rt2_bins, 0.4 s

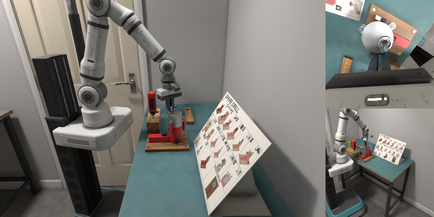R 432 71 165, 1 1 -100, -72 -70 -1, 7. Camera 667 -790 564, -28 88 -39, 96 28 -5

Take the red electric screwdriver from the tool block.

0 128 128 128 128 128 128 203
